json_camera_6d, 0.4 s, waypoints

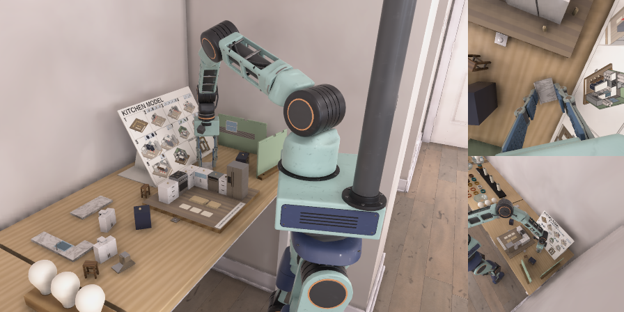R -108 22 1493, -2 91 42, -100 2 -8, 41. Base. Camera 662, 1 -91 -41
{"arm": {"position": [-0.108, 0.022, 1.493], "rotation": [0.084, 0.418, -0.905, -0.996, 0.020, -0.083], "gripper": 0.041}, "base": [0.000, 0.000, 0.000]}

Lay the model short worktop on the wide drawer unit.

{"arm": {"position": [-0.111, -0.015, 1.468], "rotation": [0.217, 0.412, -0.885, -0.976, 0.074, -0.205], "gripper": 0.032}, "base": [0.000, 0.000, 0.000]}
